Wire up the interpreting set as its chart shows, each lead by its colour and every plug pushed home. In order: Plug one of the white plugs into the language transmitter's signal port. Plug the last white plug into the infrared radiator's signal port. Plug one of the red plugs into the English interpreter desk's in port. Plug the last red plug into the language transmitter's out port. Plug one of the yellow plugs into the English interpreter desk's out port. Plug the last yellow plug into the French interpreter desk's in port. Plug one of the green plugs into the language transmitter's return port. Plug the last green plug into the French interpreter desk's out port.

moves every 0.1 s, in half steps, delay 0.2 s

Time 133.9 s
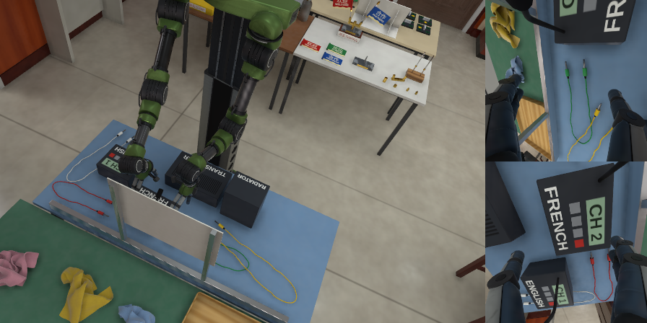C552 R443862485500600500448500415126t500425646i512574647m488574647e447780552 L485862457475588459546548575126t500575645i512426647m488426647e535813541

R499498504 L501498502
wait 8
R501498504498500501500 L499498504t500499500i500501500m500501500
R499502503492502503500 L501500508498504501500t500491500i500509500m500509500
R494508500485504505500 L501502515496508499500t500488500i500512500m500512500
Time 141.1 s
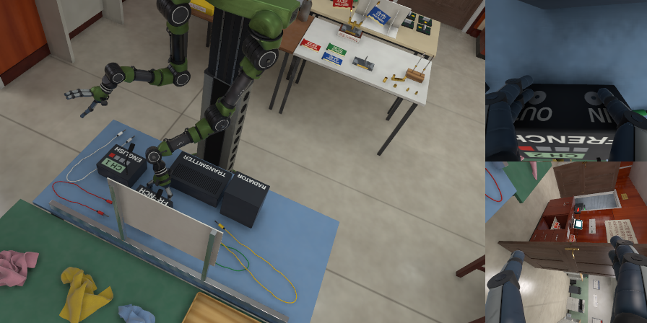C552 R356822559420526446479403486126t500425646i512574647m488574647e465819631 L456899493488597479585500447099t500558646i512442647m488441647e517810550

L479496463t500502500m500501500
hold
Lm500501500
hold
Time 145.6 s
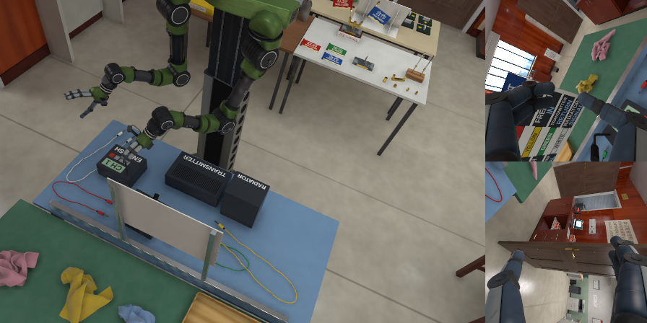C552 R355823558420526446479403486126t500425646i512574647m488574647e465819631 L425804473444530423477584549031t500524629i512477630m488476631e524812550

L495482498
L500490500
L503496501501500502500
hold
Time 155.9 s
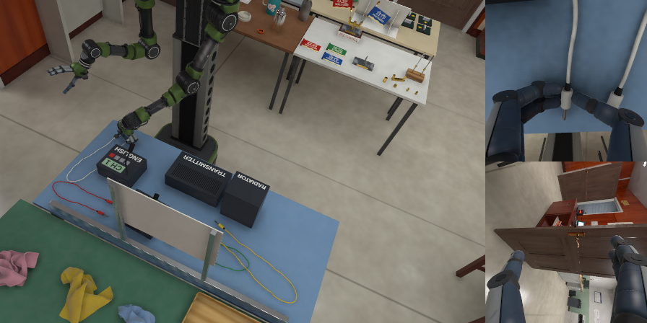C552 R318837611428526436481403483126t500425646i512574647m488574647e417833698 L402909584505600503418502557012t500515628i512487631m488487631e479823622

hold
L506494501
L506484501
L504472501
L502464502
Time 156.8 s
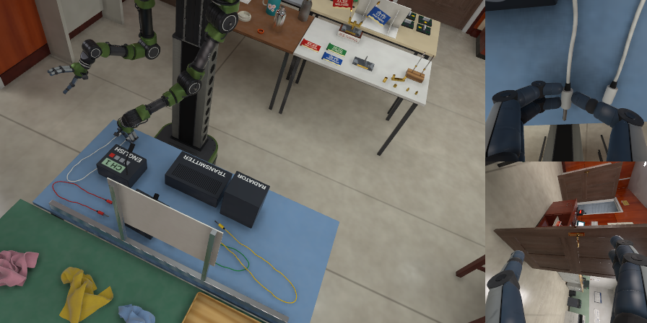C552 R318837610428526436481403483126t500425646i512574647m488574647e417833698 L403903584505600503418503557011t500515629i512487630m488487630e481824624

hold
hold
L502484502t500494497i500505498m500505498
L504468501498502500500t500490494i500508496m500507497
L510446500490512500500t500490494m500508497
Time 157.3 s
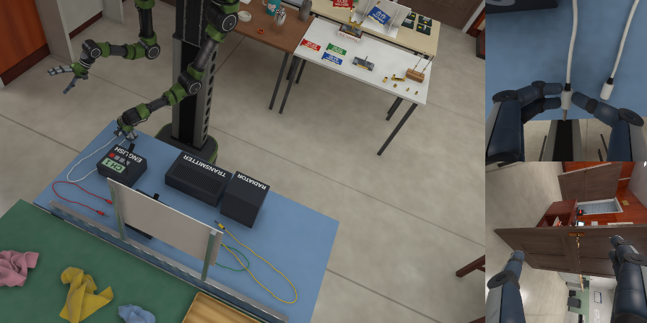C552 R318837610428526436481403483126t500425646i512574647m488574647e417833698 L403902585505600503418503557011t500515629i512487630m488487630e481824624

L521434502482522501500t500490494i500508496m500508496
L535428501474532501500
L545430501468538502500
L555432500465542501500
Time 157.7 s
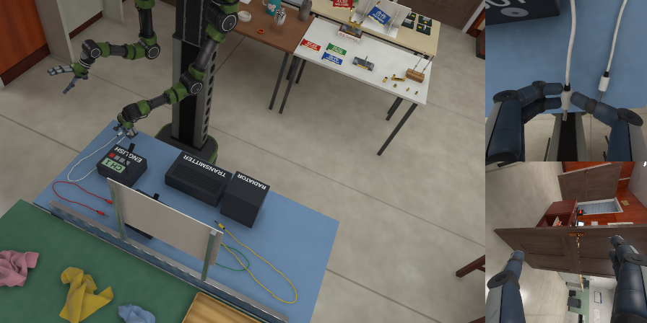C552 R318837610428526436481403483126t500425646i512574647m488574647e417833698 L405893584505600496423506563009t500514628i512488630m488488630e486827628

L561434498463544499500
L569434497463546499500
L576436493463546499500
L583438488463544497500
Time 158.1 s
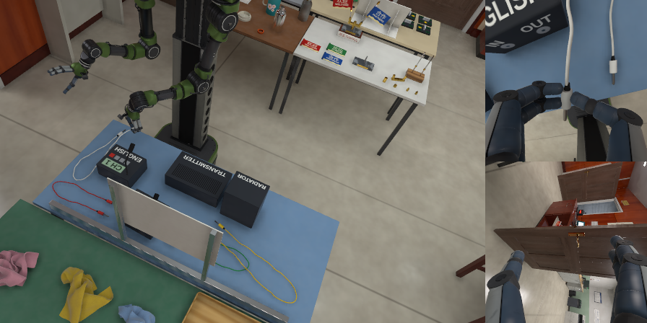C552 R318837611428526436481403483126t500425646i512574647m488574647e417833698 L414881583500597474441521578009t500514628i512488630m488488630e496831636

L588440483463544497500
L595442477464544495500
L600446470464544493500
L605448463465542488500
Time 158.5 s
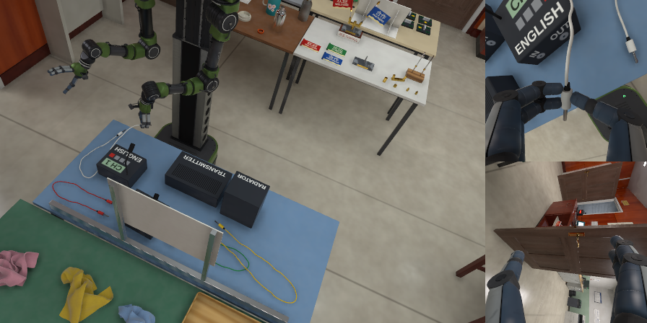C552 R318837610428526436481403483126t500425646i512574647m488574647e417833698 L428870581490588454464540584009t500514628i512488630m488488630e508833645

L610452456465538486500
L612454450467536486500
L616458445468534484500
L615462441472532481500
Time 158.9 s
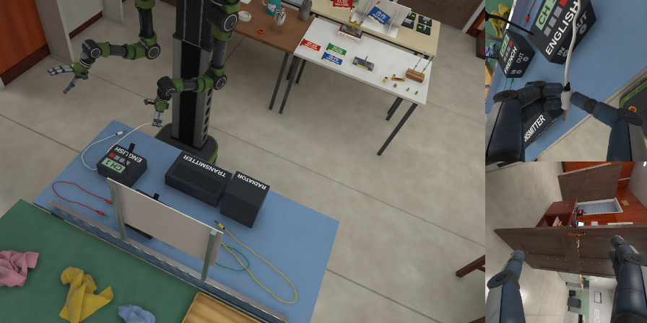C552 R319837610428526436481403483126t500425646i512574647m488574647e417833697 L446860573481578440488558580009t500514628i512488630m488488630e517833653

L614466439473530479500
L614470437475530478500
L616472437477530476500
L616476437481532473500
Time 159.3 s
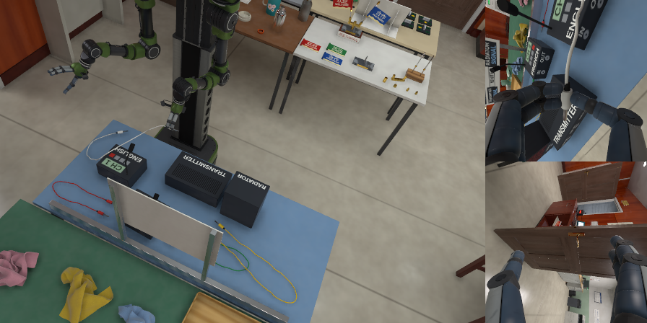C552 R319837610428526436481403483126t500425646i512574647m488574647e417833697 L466853563476570432510571570009t500514628i512488630m488488630e518832659

L618480436482532471500
L620486438486534468500
L623494441488536468500
L622502448493538465500
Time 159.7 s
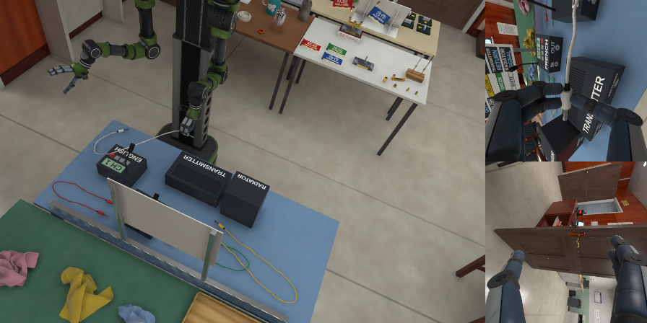C552 R319837610428526436481403483126t500425646i512574647m488574647e417833697 L486849552472566430534575556009t500514628i512488630m488488630e515833658

L622512456495540462500
L616522465501540461500
L607532475503542463500
L597542487507542464500
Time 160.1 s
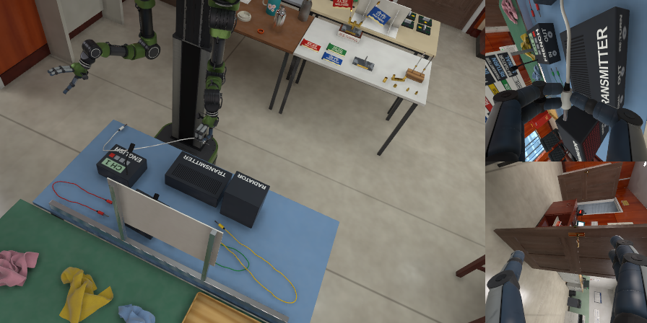C552 R319837610428526436481403483126t500425646i512574647m488574647e417833697 L507850543469569434561567542008t500514628i512488630m488488630e513833651

L587552497511544463500
L576560506515544462500
L570566513517542464500
L563570518518542466500i500509495m500507497
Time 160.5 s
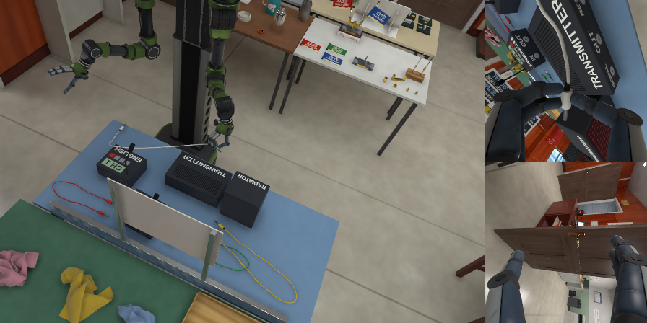C552 R319837610428526436481403483126t500425646i512574647m488574647e417833697 L523858541469579447583550525008t500513628i512488630m488488630e513833647

L557572522520542468500
L551574523522542467500
L545576524522542467500
L541578523523542469500
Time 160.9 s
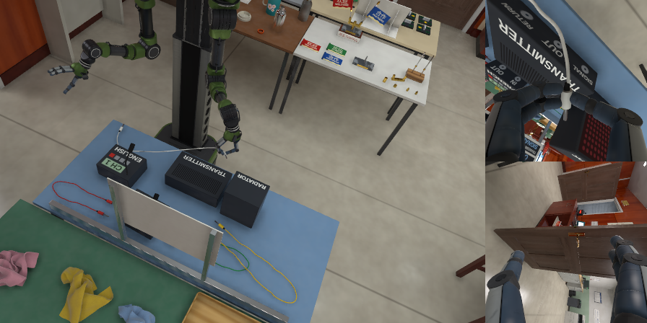C552 R319837610428526436481403483126t500425646i512574647m488574647e417833697 L534871545474590464595530506008t500513628i512488630m488488630e513833646

L534576520525542469500
L529574515525542469500
L523572512525542471500
L515572505521538473500
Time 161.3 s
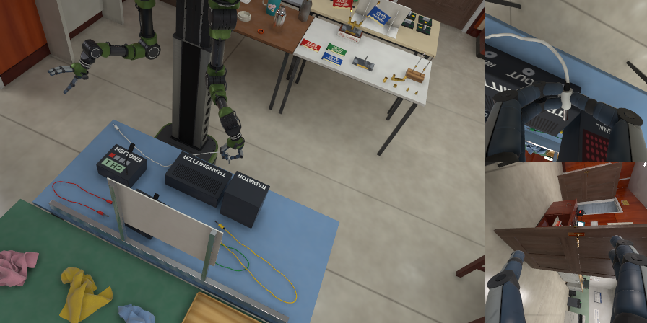C552 R319837610428526436481403483126t500425646i512574647m488574647e417833697 L542885549485598484598512483008t500513627i512488630m488488630e514833644

L507568497518532478500t500492496m500506497
L500556492511522486500t500491495m500507497
L496540491507514493500
L497522494
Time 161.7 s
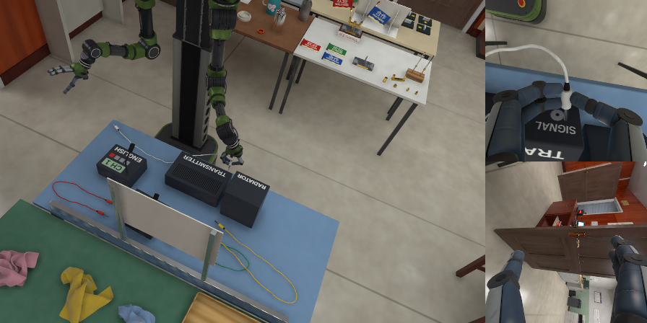C552 R319837610428526436481403483126t500425646i512574647m488574647e417833697 L544897549498600499593501463008t500513628i512488630m488488630e514833640

L498508498500502498500t500494498i500507497m500505498
hold
hold
Li500507496
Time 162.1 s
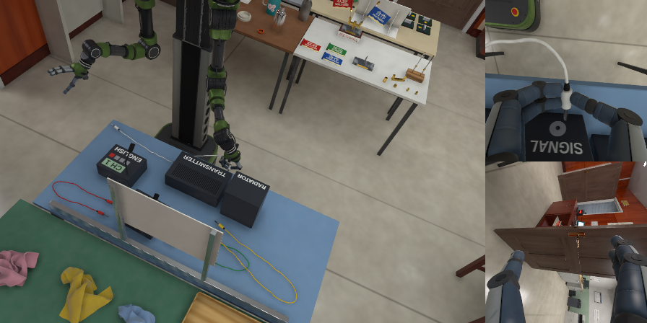C552 R319837610428526436481403483126t500425646i512574647m488574647e417833698 L544902548500600501591500459009t500514628i512488630m488488631e514833639

hold
hold
L500500502
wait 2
L493498497498504500500
L486498492496508503500
L482498489496510503500
